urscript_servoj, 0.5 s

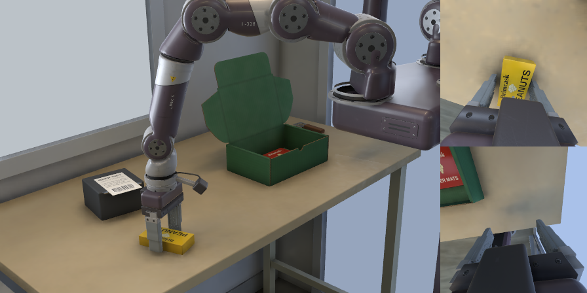R joints 12 14 44 120 22 1 -34, 296 -238 928, 2 0 -100, 0 -100 0, 94. L joints 47 68 9 87 0 16 -28, 345 492 798, 0 0 -100, 32 -95 0, 71. Torso joints 789. Base. Camera -543 1196 1426, 67 -66 -35, -71 -70 -3
servoj([0.2155, 0.2372, 0.7756, 2.0909, 0.3782, 0.0150, -0.5979]) # right
rq_move(0) # right
servoj([0.8179, 1.1837, 0.1611, 1.5247, 0.0012, 0.2769, -0.4926]) # left
rq_move(62) # left
set_torso([0.789])
set_base([0.000, 0.000, 0.0000])

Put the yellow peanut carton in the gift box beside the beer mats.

servoj([0.2153, 0.2381, 0.7746, 2.0914, 0.3783, 0.0146, -0.5976]) # right
servoj([0.8172, 1.1809, 0.1629, 1.5281, 0.0001, 0.2706, -0.4909]) # left
rq_move(80) # left
set_base([0.000, 0.000, 0.0001])
